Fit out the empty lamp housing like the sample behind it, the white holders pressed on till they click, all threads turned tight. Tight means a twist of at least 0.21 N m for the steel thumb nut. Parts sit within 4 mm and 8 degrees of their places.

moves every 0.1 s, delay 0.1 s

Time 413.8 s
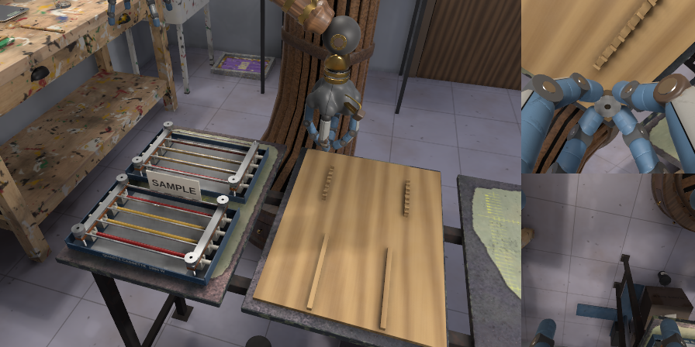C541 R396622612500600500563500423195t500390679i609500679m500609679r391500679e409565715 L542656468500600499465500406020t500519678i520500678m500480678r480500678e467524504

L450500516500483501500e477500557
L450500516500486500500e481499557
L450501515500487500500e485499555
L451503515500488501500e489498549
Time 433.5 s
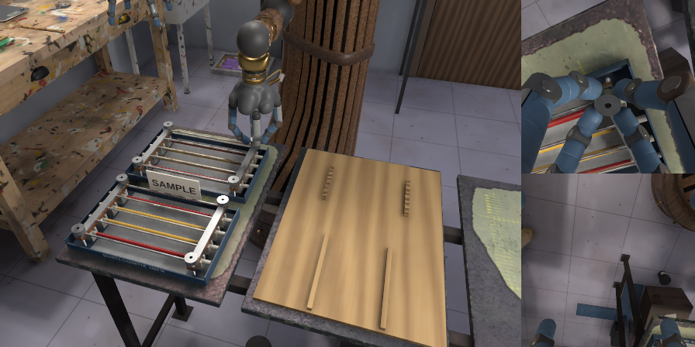C541 R396622612500600500563500423195t500390679i609500679m500609679r391500679e409564714 L497664482500600500599500512026t500523679i523501679m500477678r478500678e515612583

L501500500500459500500r497500500
L501500500499450500500t500502500i502500500m500498500
L501499500499446500500t500502500i502500500m500498501r498500501e452463505
L502499500500446500500
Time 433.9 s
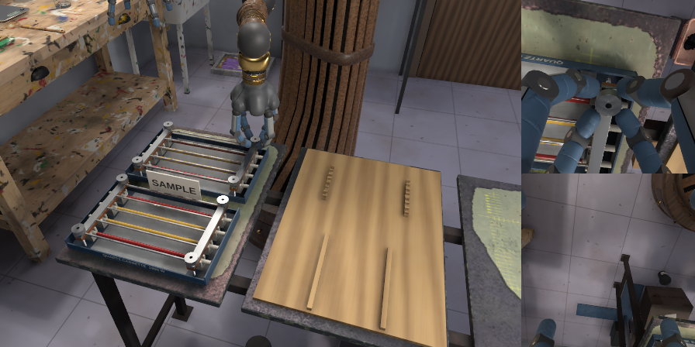C541 R396623612500600500563500423195t500390679i609500679m500609679r391500679e409565714 L497664482500600500572500569032t500526679i526501679m500474678r475500678e500603586

L501499500500446499500
L501500500500446499500r499500500
L501499500500446500500
L502499500500446500500
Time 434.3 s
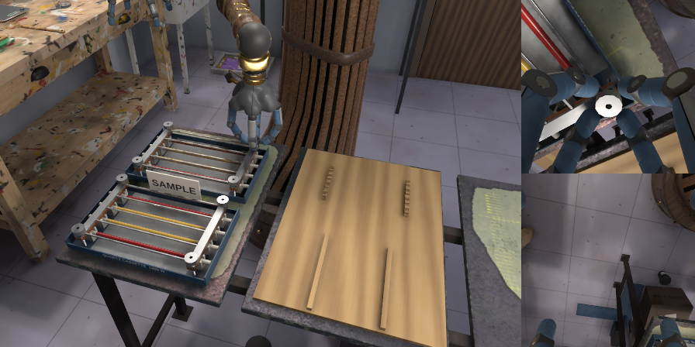C541 R396622612500600500563500423195t500390679i609500679m500609679r391500679e409565714 L497664482500600500498500600034t500527679i527501679m500473679r473500679e481586584

L502499500500446499500
L501499500500446499500
L501500500500447499500
L501500500500447499500e477460481
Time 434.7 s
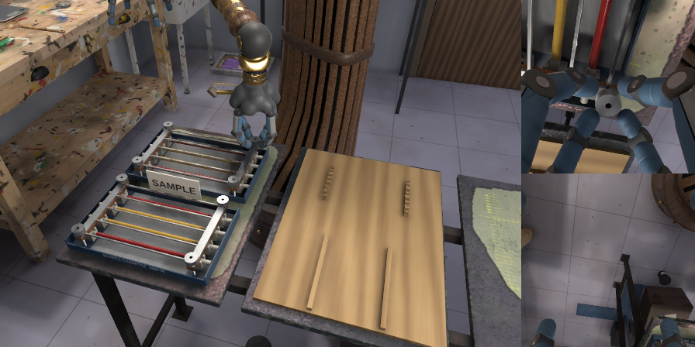C541 R396622612500600500563500423195t500390679i609500679m500609679r391500679e409565714 L497664482500600500425499567034t500527679i527501679m500473679r473500679e468569578

L501499500499446500500
L501499500499446500500
L501499500500446499500
L501499500500446499500
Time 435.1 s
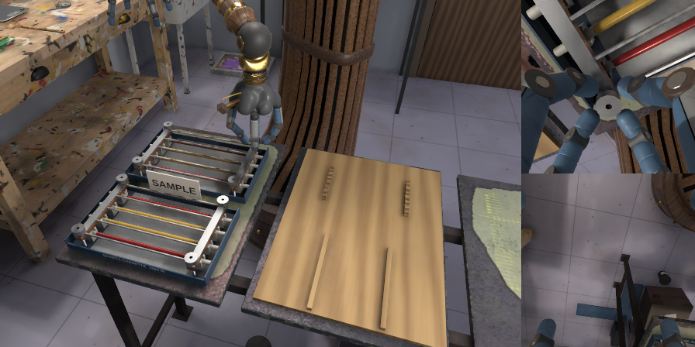C541 R396622612500600500563500423195t500390679i609500679m500609679r391500679e409565714 L497664482500600500400500491034t500527679i527501679m500473679r473500679e459552569

L501499500500446500500
L502499500500446500500
L501499500500446500500
L501500500500446500500
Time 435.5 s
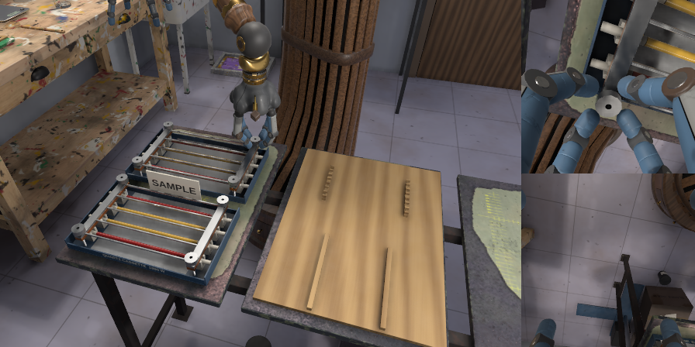C541 R396622612500600500563500423195t500390679i609500679m500609679r391500679e409565714 L497664482500600500439500421034t500527679i527501679m500473679r473500679e454537557

L501500500500446500500
L501499500500448500500t500497500i497499500m500503500r503500500
L501499500501456500500t500495500i495499500m500505500r505500500
L502499500501466500500t500495500i495500500m500505500r505500500
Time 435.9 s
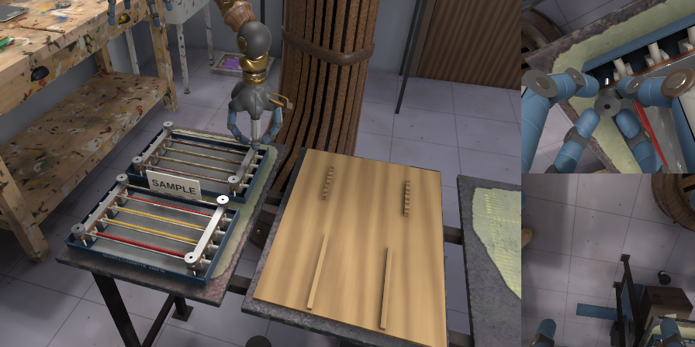C541 R396622612500600500563500423195t500390679i609500679m500609679r391500679e409564714 L497664482500600500514500401031t500526679i526500679m500474679r474500679e453523544

L502499500500481499500t500495500i495500500m500505500r506500500
L501500500t500495500i497500500m500500499r506500500
Lt500498499i496500498m500505498r504500498
Lt500494496i489500494m499512494r510500494
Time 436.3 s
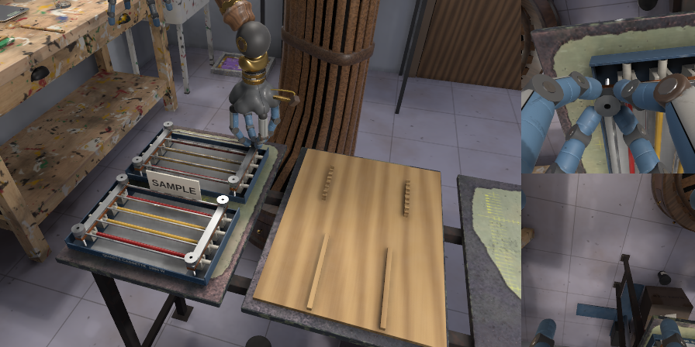C541 R396622612500600500563500423195t500390679i609500679m500609679r391500679e409564714 L497664482500600500537500407025t500521680i523500680m501476679r478500680e454517538

Lt500490493i483500490m499519490r516500490
Lt500488493i482499490r517500490
L501499500500502501500t500489494
L501499500500513501500
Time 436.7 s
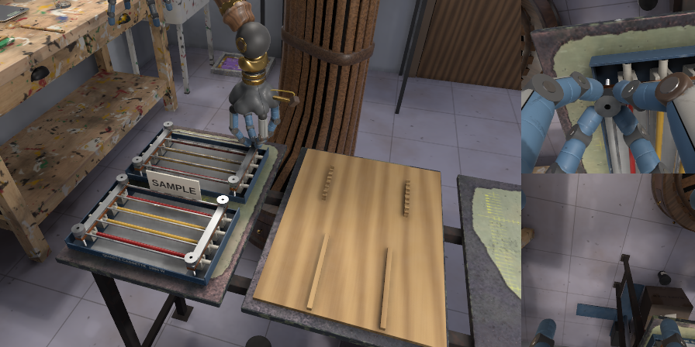C541 R396622612500600500563500423195t500390679i609500679m500609679r391500679e409564714 L497664482500600500537500407022t500521678i521501679m500478679r479500678e454518538

L501499500500527500500
L501499500500541500500m500517491
L501499500500550500500e499525528
L502499500500553500500
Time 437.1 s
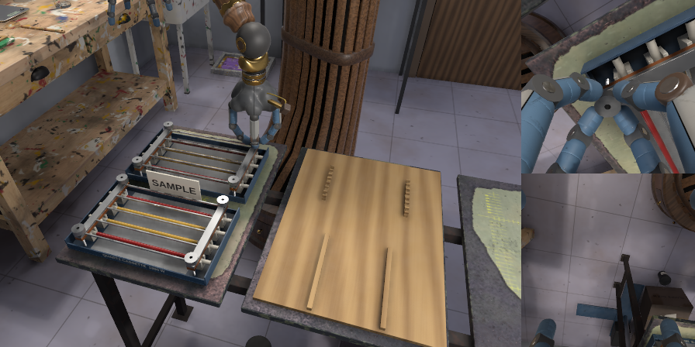C541 R396622612500600500563500423195t500390679i609500679m500609679r391500679e409564714 L497664482500600500490500401022t500521678i521500678m500479679r479501679e453524545

L502499500500554501500
L502499500500554501500
L502499500500554500500i483501491m502517491r517497491
L502499500500554500500
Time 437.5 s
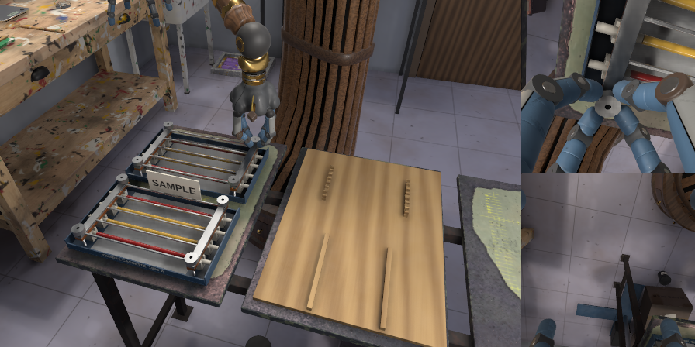C541 R396622612500600500563500423195t500390679i609500679m500609679r391500679e409564714 L497664482500600500421500439022t500521678i521500678m499478679r479501679e454537558

L502499500500554501500
L502499500500554501500
L502499500500554501500
L502499500500554501500
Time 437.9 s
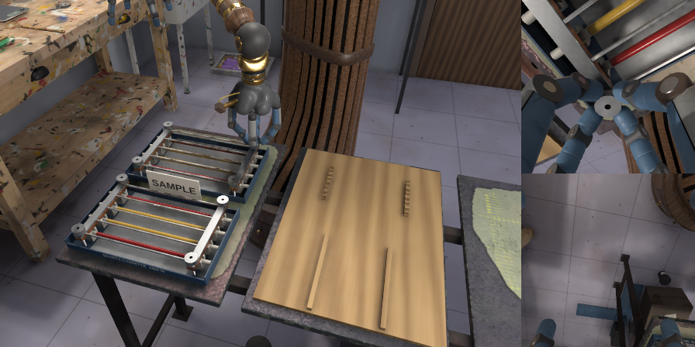C541 R396622612500600500563500423195t500390679i609500679m500609679r391500679e409564714 L497665482500600500401500517022t500521678i521500678m500478679r479500679e460553570

L502499499500553500500
L502499499500553500500
L502499499500554501500
L502499499500554501500
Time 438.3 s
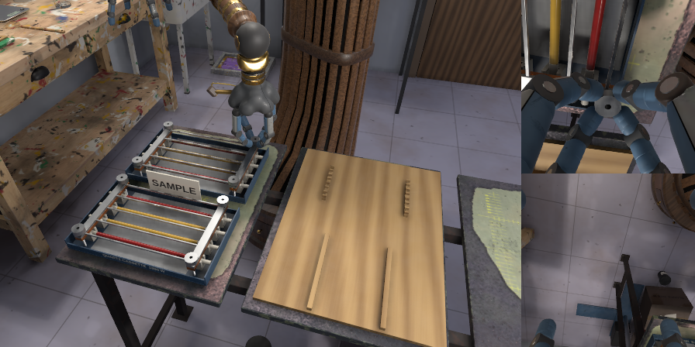C541 R396622612500600500563500423195t500390679i609500679m500609679r391500679e409564714 L497665483501600500445500583022t500521678i521500678m500479679r479500679e469570580

L502499499500554501500
L502499499500554501500e532536508
L502499499500554500500
L502499499500554500500
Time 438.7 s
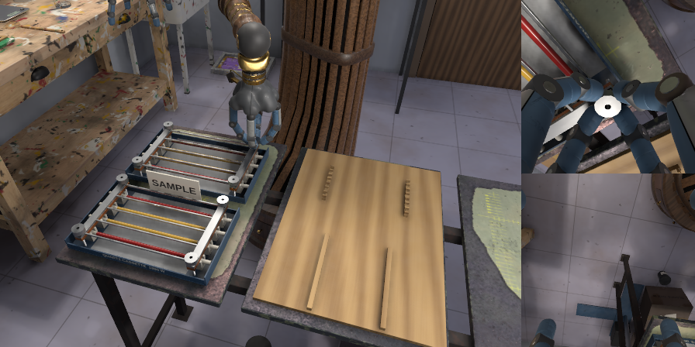C541 R396622612500600500563500423195t500390679i609500679m500609679r391500679e409564714 L497665483500600500524500597022t500521678i521501678m500479679r479500679e483587585

L501499499500554501500
L501499499501554501500
L501498499501552501500t500492496i487500493m501512494r513498493
L501499499500544501500t500497499i496500498m500504498r505499498
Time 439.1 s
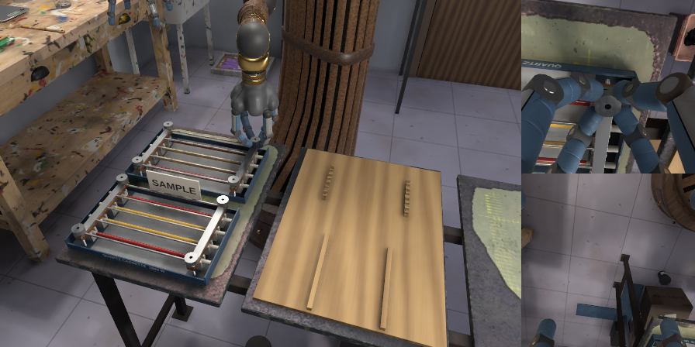C541 R396622612500600500563500423195t500390679i609500679m500609679r391500679e409564714 L497665482501600500587499549022t500521678i521501678m500479679r479500679e501604586

L501499499500534501500t500501500i501500500m500499500r499500500
L502498500500519500500i501500500m500499500e513509495
L502499500500504500500t500501499i501500499m500498499r498500499
L501500500500487501500t500502499i502500499m500498499r498500499
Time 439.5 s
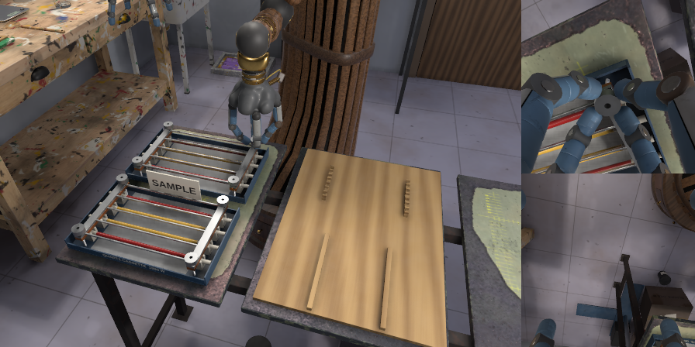C541 R396622612500600500563500423195t500390679i609500679m500609679r391500679e409565714 L497664482501600500600499509027t500523679i523501679m500477679r477501679e514612584

L501500500500473501500t500504500i503500500m500497500r496500500
L502499499500460500500t500503500r497500500
L502499500500450500500i502500500
L501500500500446500500t500501500m500499500
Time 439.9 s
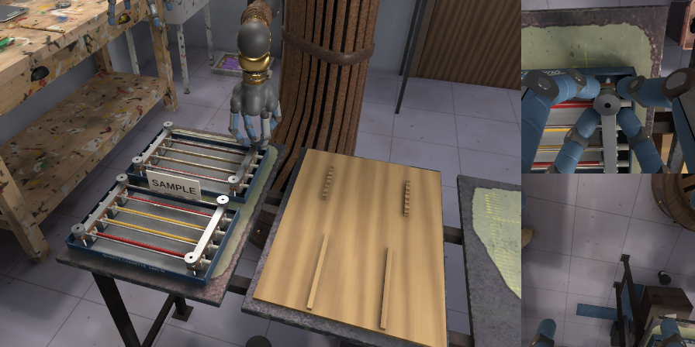C541 R396622612500600500563500423195t500390679i609500679m500609679r391500679e409565714 L497664482500600500579500561033t500526678i526501679m500474679r474501678e499602586

L501500500500446500500m500499500r499499500
L501499500500446499500i501499500
L502499500500446499500
L501499500500446499500
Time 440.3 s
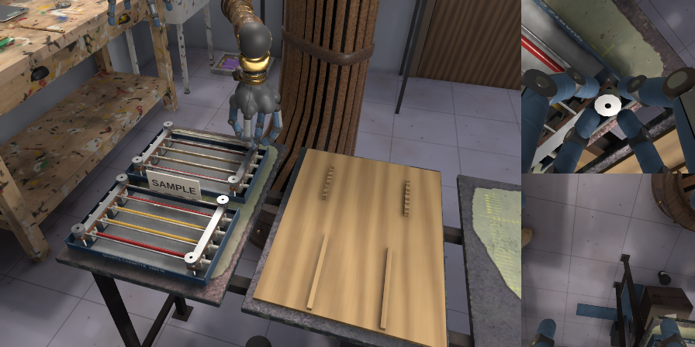C541 R396622612500600500563500423195t500390679i609500679m500609679r391500679e409565714 L497664482500600500519500598034t500527678i527500678m500473679r473500678e485590585

L501499500500446499500e466459490
L501500500499446500500
L501500500499447500500
L501499500500447499500
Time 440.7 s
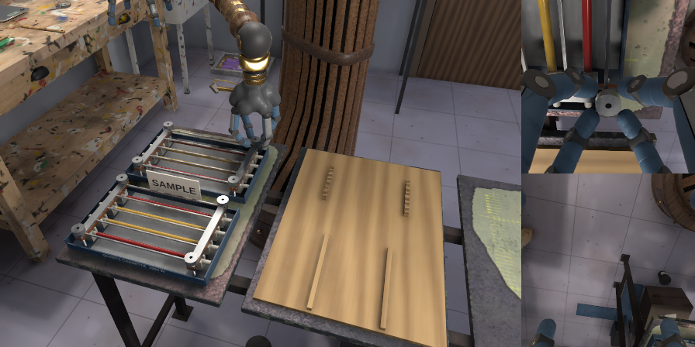C541 R396622612500600500563500423195t500390679i609500679m500609679r391500679e409564714 L497665482499600500441500580034t500527678i527500678m500473679r473500678e471573580

L501499500500446499500
L501499500500446500500
L501499500500446500500e481460476
L502499500500446500500
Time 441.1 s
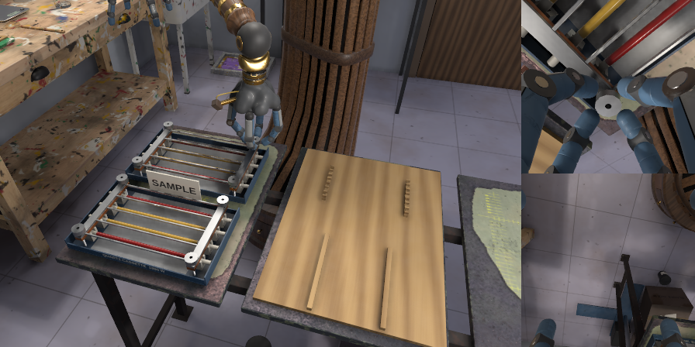C541 R396622612500600500563500423195t500390679i609500679m500609679r391500679e409565714 L497664482500600500400500501034t500527678i527500678m500473679r473500678e459552569

L502499500500446499500
L501499500500446499500
L501499500500447500500
L501500500500447500500
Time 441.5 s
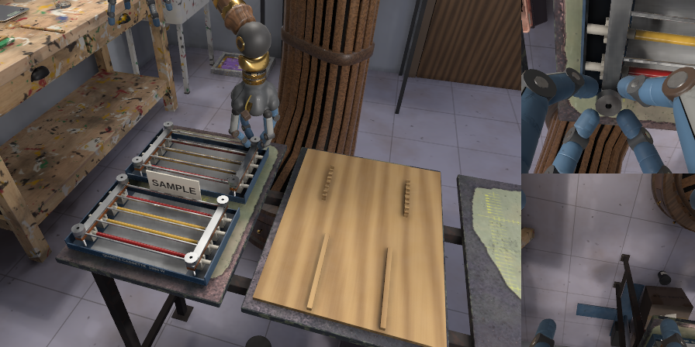C541 R396622612500600500563500423195t500390679i609500679m500609679r391500679e409565714 L497664482500600500424500435034t500527678i527500678m500473679r473500678e455540560

L501500500500446500500
L501499500500446500500
L502499500500448499500t500498500i498500500m500502500r502500500
L501499500501456499500t500496500i496500500m500504500r504500500
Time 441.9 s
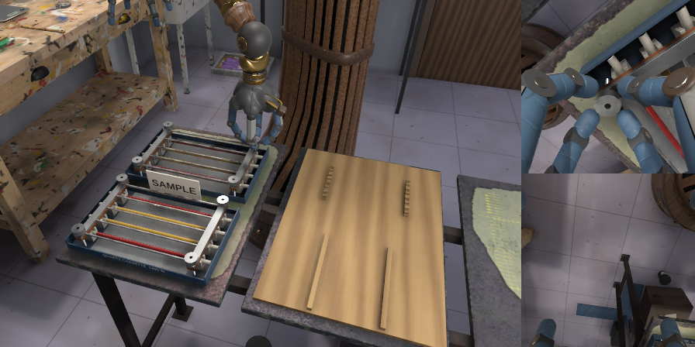C541 R396622612500600500563500423195t500390679i609500679m500609679r391500679e409565714 L497664482500600500505500400034t500527678i527500678m500473679r473500678e453523544

L501499500500466500500m500505500
L501500500500481500500t500496500i496500500m500505500r504500500
Lt500496500i496500500m500505500r504500500
Lt500496500i496500500m500500499r504500500
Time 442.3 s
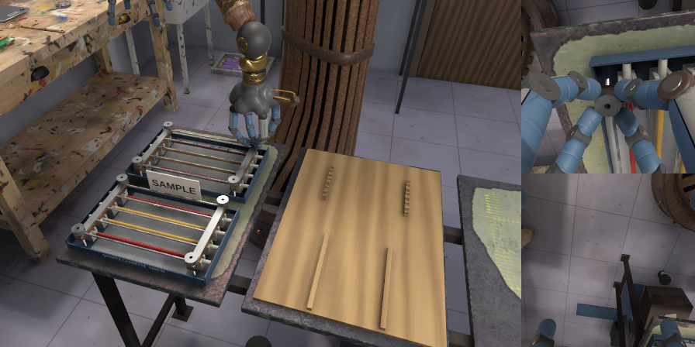C541 R396622612500600500563500423195t500390679i609500679m500609679r391500679e409565714 L497664482500600500537500407025t500522678i523500679m500477679r477500679e454517538

Lt500501500i500501500m500499499r505500500
Lt500497498i494500497m500508496r506500497
Lt500492495i487500493m500515493r511500493
L502500500500502500500m500514494r511500493
L502499500500513500500
